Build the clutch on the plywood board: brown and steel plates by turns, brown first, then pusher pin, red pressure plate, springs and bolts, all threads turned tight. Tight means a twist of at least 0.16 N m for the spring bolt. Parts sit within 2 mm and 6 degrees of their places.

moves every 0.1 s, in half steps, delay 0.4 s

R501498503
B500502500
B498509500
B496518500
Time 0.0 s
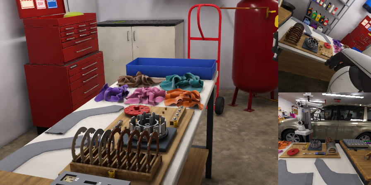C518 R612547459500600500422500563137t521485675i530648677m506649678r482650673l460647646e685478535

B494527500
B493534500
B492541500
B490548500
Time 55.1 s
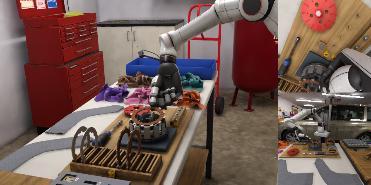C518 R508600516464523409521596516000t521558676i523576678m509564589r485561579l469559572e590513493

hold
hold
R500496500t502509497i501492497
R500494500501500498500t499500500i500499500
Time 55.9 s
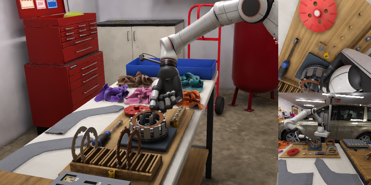C518 R508601516464523410521596516000t521558676i523577678m509564589r485561579l469559572e590513493

R499498493552500481500t500494500i499504500m500501504r500499502l500500503
R496512489545500482500i499504501m500498509r500497509l501497507
R497516492529500490500m500495509r500498506l500498505
R500514496m499498508r501496506l501498507
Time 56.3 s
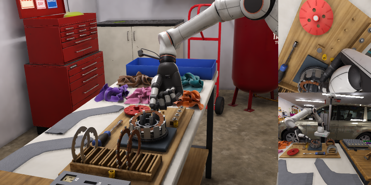C518 R509600518465536413526592528000t521556676i523578677m509564589r485561579l469559572e591509490

R503508499504500497500t501499500m499502505r501498505l501499506
Rm499502505r500498504l501498504
Rr500500503l501500502
Rr500501502l500500501
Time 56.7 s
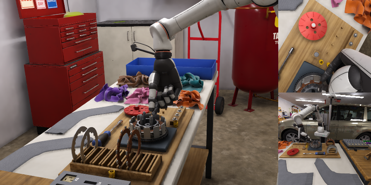C518 R508603518471564429536576554000t521551676i522583678m510562597r485558586l469557578e592500478

R503496499t500502500i500498500m500499502r500501503
R502488501t500504499i501495499m500499500r500501501
R502474501502498501500t500501500i500499500m500500501r500501501
R495452496505490503500l501500500
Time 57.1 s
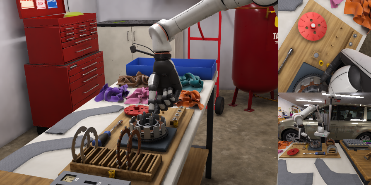C518 R508605518472565430537575555002t521550676i522583678m508563604r486556592l470556584e591500478

R483436485512482503500t500499501
R463440466521468503500
R446450447530454506500
R434468430534446508500
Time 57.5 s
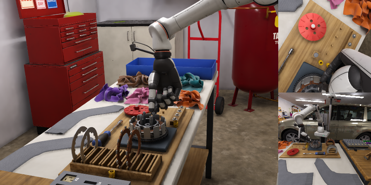C518 R508601518472566430536575556000t522552676i523580678m509562605r486557594l469556585e592498476

R429476421538442509500
R430484419539442508500
R431484418539440510500
R433486418538442509500
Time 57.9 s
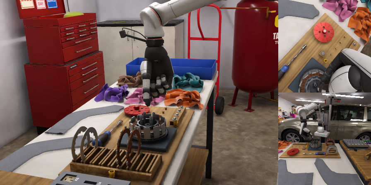C518 R500590510488577438515564576000t522551677i523581678m509562605r486557594l470556585e591495467

R432486416538440509500
R436486418539442512500
R438486417539442512500
R440488417537442511500
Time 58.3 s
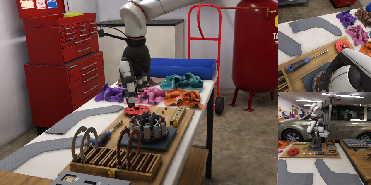C518 R487587497506591458479542588000t522551677i523581678m509562606r486557594l470556585e589493458

R440494417537440511500
R445506422535444510500
R452518430531450510500
R465536449522462509500
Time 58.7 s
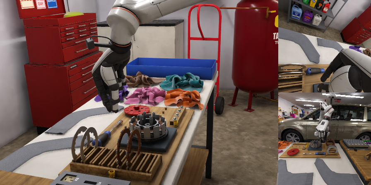C518 R472585480513599491439515578000t522551677i523581678m509562606r486557594l470556585e588492447

R480546468513476506500
R494544486505488503500
R501534498501496503500
R504520502
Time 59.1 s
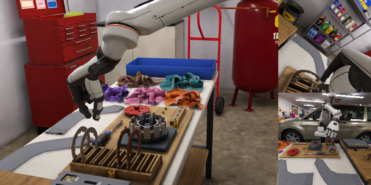C518 R459586465505598522412494547000t522551677i523581678m509562606r486557594l470556585e586493440

R504510502
hold
hold
hold
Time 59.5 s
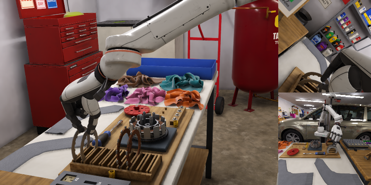C518 R455595461500596528407490535000t522551677i523581678m509562606r486557594l470556585e584495438

hold
hold
R504498502
hold
hold
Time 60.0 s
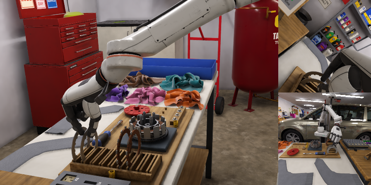C518 R455596461499596528407489536000t522551677i523581678m509562606r486557594l470556585e583495438

hold
Rt500506500i501495500
hold
Rt500506500i501494500
Rt500502499i500497499
R504496502t500508497i501491497m500500497r499500497l500500498
Rt501515494i502485494m500499495r499500496l500500496
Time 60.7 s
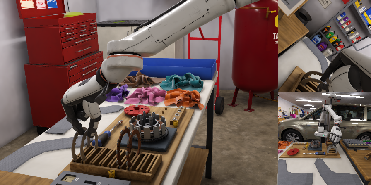C518 R455596462499596528407489536000t522554677i523579679m509562606r486557594l470556585e583495438

R502496501t502519493i503482493r500500496l501500496
Rm500500495r500500496l501501496
Rm501500496r500500496l501501496
R503496499m501500496r500501496
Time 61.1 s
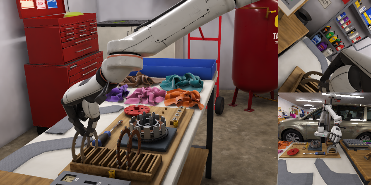C518 R456596462499596528407489536000t522557676i523576678m509562604r486557592l470556583e584495438

R503492499m500500496r500501496l500501497
R503482499m500500496r500501496l500501497
R504466502m500500496r500501496l500501497
R503446504m500500496r499501497l500501497
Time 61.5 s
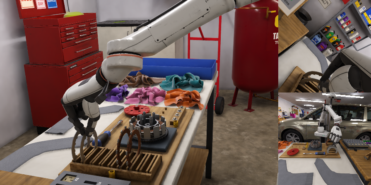C518 R455596462499596528407489536000t522558676i523575678m509562598r486557587l470557579e583495438

R507424512498502499500
R513408524495506497500m500501497r499502498l500501498
R520404545485518495500
R532414567471534490500
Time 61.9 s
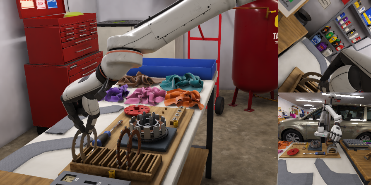C518 R455591462499596528407489535000t522558676i523575678m509562593r486558582l469558574e586493438

R541442580461544488500
R548474584455550487500
R552504581452554485500
R557522579452556485500
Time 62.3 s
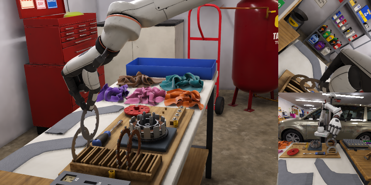C518 R458575467502597523410492542000t522558676i523575678m509563589r485560580l469559572e590491440

R562530579452556485500
R565534576452556485500
R569538573452554484500
R572540571452552484500
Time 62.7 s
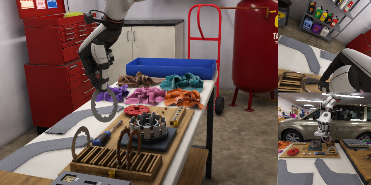C518 R469569484512598483435521573000t522558676i523575678m509563589r485560580l469559572e587493452

R578544569452554485500
R580544563452554485500
R579544556454552484500
R580546550456550485500
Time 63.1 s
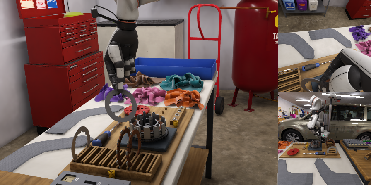C518 R483576498506583445471555579000t522558676i523575678m509563589r485560580l469559572e587497465

R568538538461542488500
R549526526473530491500
R527514513486516493500
R513506502
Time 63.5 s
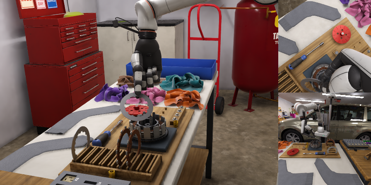C518 R499584509485559421506581559000t522558676i523575678m509563589r485560580l469559572e591500477

hold
R503498499
hold
hold
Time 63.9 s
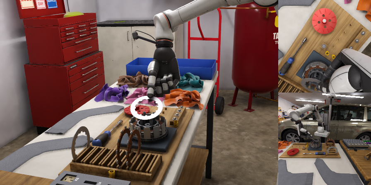C518 R507589514470545416521589540000t521558676i523575678m509563589r485560580l469559572e594501481

hold
R501498498
hold
R501498498
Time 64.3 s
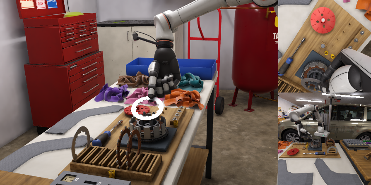C518 R507589514471546416521589541000t521558676i523575678m509563589r485560580l469559572e593501481

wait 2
R501508498496500500500
R501520498491500500500
R500534500487498500500
R500542500484498501500
R501540498487498500500
R504528497
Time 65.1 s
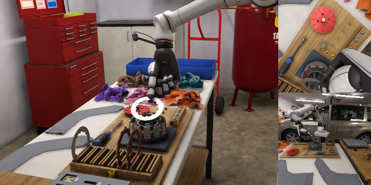C518 R507590513472544415521590539000t521558676i523575678m509563589r485560580l469559572e592503483

R501516498497500501500
R501510498
R500506500
hold
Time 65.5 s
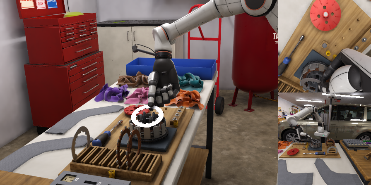C518 R507598513473535410521593530000t521558676i523575678m509563589r485560580l469559572e589509488

hold
hold
hold
Rt501509497i501491497m500501500
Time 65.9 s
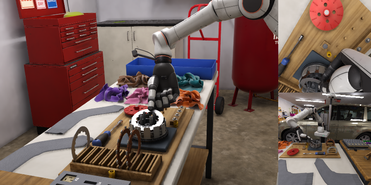C518 R507601513473535410521593530000t521558676i523575678m509563589r485560580l469559572e588510489

R502494501t499500500i500499500m500500499
R503492512t500499500i500501500m500499500
R507492526t500499500i500501500m500499500
R512496539t501499499i500502499
R515498543500500500500t500497500i499503500
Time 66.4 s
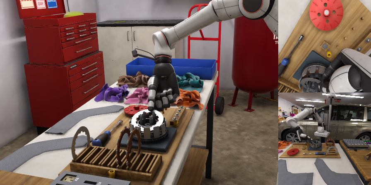C518 R507601513473535410521593530000t521558676i523576678m509563589r485560580l469559572e588510488

R510498525t500495500i499506500m500499506r500497504l500499502
R505498507r500498509l501497508
Rt500497500m499499511r500500507l501498505
Rr500500504l501498508
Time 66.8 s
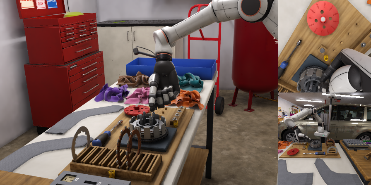C518 R509600521473535410521593530000t521555676i523578678m509563589r485560580l469559572e589513492

R501496498t500501500i500499500m499501509r500499507l501499507
R500486496502498501500t501504499i501496499m500501504r500499505l501499505
R498472490508492502500t500501500i500499500m500501503r500500504l501500502
R492456476517482506500t500504499i500496499m501500500r500500501l501500499
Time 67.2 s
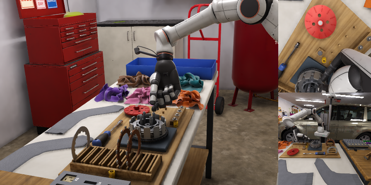C518 R509600522473535410521593530000t521551676i522583678m509561600r486558588l469556579e589513493

R485448457527472509500t501509497i501491497m500500496r500501496l501501497
R477450433539460512500t500498501i500501501m500500501r500500501l500500501
R474462416546452516500t500499500i500501500m500500501r500500501l500500501
R472476406548448516500t500498501m500500498r500500498l500500498
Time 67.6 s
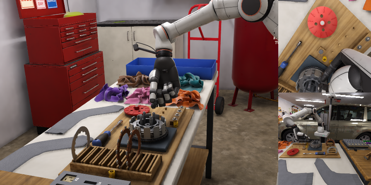C518 R509596520476538411518592535000t521553676i523581678m509562605r486557593l470555584e589512491

R474484407548450516500t500497501i500503501m500500501r500500501l501500500
R474484403548450516500
R477484402548450516500i499503501l500500502
R477486400549450517500l500500501
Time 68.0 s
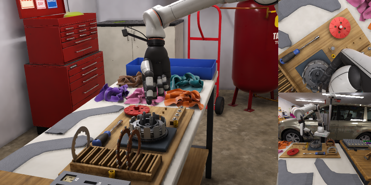C518 R504588504501565424490575565000t522555675i523578677m509562604r486557592l470556583e592496471

R479488401548452516500
R481490402547452518500
R482494400547450518500
R485498402545450517500
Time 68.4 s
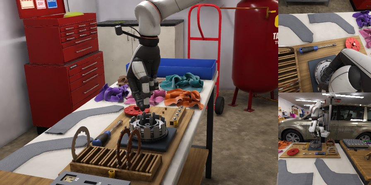C518 R499587487515587452458549576000t521552676i523581678m509562605r486557594l470556584e598488457

R486504404545450517500
R488514414541456516500
R491522427534464512500
R495526451521476508500
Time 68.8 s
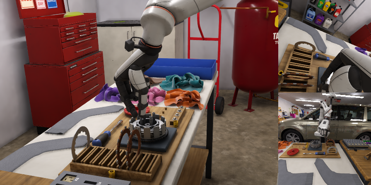C518 R493586465513599498423512562000t521552677i523581678m509562606r486557594l470556585e610482441

R498524477509486504500
R501516494503494504500
R503508499
hold
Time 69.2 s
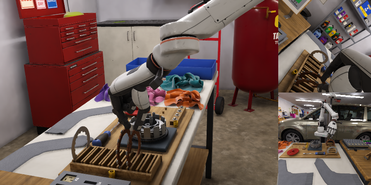C518 R490590450501596527408491538000t521552677i523581678m509562606r486557594l470556585e612481436

R501500503
hold
hold
hold
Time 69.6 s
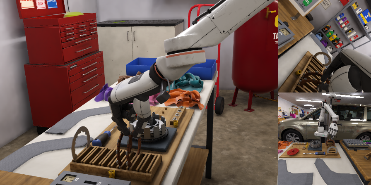C518 R490592449499596528407489536000t521552677i523581678m509562606r486557594l470556585e612481436

hold
R504498502
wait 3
Rt500505500i501495500
R501498503
Rt500505500i501495500
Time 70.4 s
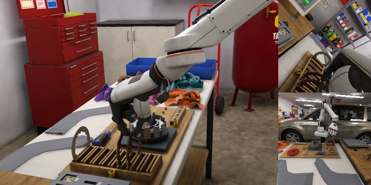C518 R490592449499596528407489536000t521552677i523581678m509562606r486557594l470556585e612481436

R502498501i500497500
Rt501506498i501493498m500500499r500500498l500500499
Rt501513495i502487494m500499495r500500496l501500496
Rt502518493i503482492r500500496
Rm500500495r500500496l501501496
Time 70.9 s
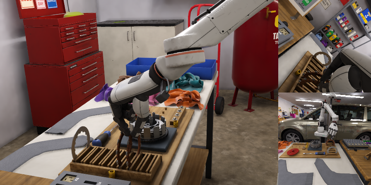C518 R489592449499596528407489536000t522556677i523577679m509562606r486557594l470556585e612481436

Rm500500495r500500496l501501496
Rr500500496
Rm500500496r500501496l500501497
Rm500500496r500501496l500501497
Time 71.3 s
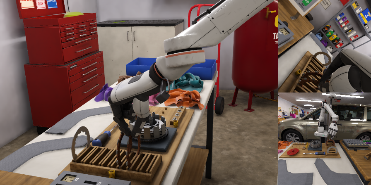C518 R489592449499596528407489536000t522557676i523576678m509561601r486557590l470556581e612481436

R501498503
Rm500500496r500501496l500501497
R502492501
R502484501m500501497r499502498l500501498
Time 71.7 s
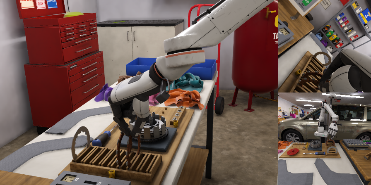C518 R489592449499596528407489536000t522557676i523576678m509562596r486558585l470557577e612481436

R502466501
R503446504m500502498r499502499l500501499
R506426516496502498500
R507410537489510495500
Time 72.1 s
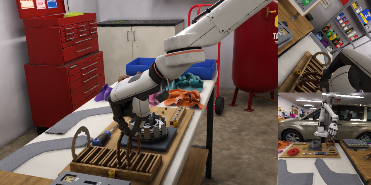C518 R489591449499596528407489536000t522557676i523576678m509562591r486559581l469559573e612481436

R507410563478522491500
R504426589463536489500
R502456601456546485500
R505492600452550484500
